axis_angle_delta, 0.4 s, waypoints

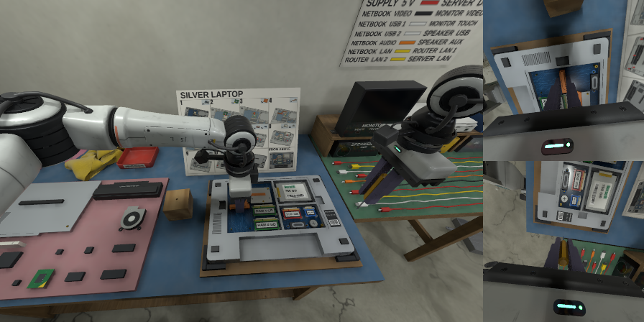R 400 -316 965, 0 0 -100, 100 6 0, 17. L 431 5 866, 0 0 -100, 100 6 0, 13. Base. Head 0 45. Camera 151 0 1332, 71 0 -71, 0 -100 0

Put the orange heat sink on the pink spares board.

right position: 0.0 0.0 0.0; gripper: 0.0
left position: 0.0 0.0 0.5; rotation: -0.56 -0.82 0.08 0.1; gripper: 0.0
base: 0.0 0.0 0.0
